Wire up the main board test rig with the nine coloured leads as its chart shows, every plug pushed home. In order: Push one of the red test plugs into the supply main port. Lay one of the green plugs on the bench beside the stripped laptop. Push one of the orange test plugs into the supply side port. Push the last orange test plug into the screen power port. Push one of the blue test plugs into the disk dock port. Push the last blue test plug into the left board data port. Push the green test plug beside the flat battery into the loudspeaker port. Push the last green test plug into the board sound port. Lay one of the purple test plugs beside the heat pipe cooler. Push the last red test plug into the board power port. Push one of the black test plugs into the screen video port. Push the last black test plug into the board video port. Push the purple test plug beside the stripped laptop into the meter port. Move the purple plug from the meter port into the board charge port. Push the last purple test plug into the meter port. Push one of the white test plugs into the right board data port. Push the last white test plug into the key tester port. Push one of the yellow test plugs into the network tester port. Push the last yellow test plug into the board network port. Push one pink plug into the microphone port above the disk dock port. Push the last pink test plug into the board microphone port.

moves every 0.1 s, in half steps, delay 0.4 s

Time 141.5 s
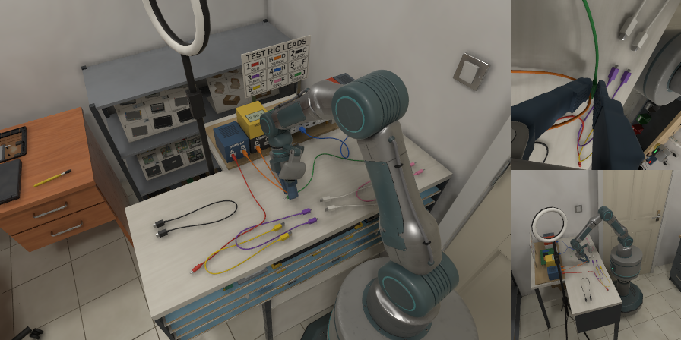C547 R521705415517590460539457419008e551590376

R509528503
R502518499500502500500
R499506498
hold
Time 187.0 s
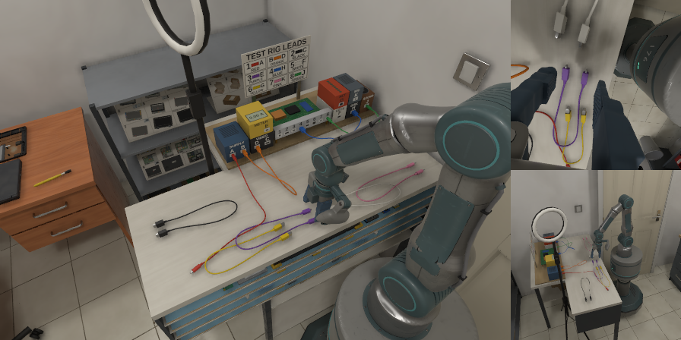C547 R537702389496600499532500405060e577571332

hold
hold
R502498499
hold
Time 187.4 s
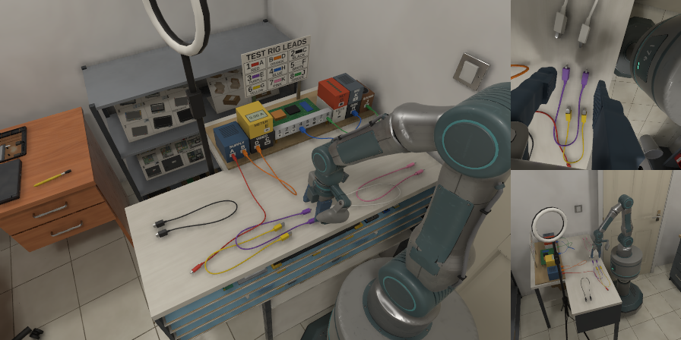C547 R537702389495600498532500405060e577571333

hold
R497510507488496494460
R491522516478492486460
R489526520476490483460
R492522513481492486460
R498522501490496492500
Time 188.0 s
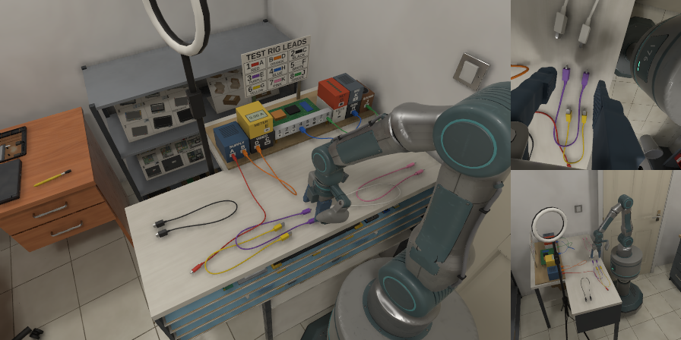C547 R537703390497600496533497406060e575572336

R501524494
R503522493
R504520495
R503516498
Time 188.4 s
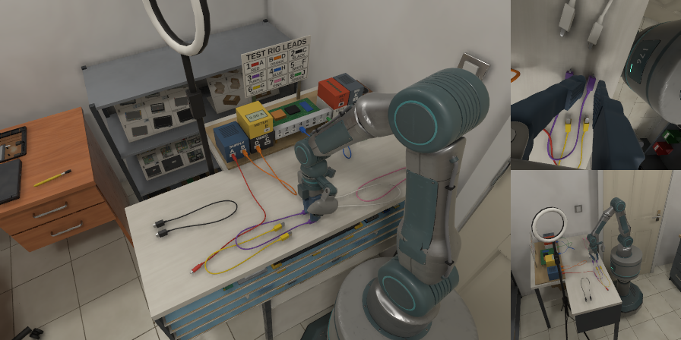C547 R535708393507598482537481409017e566575349

R501510497
R501504497
hold
hold
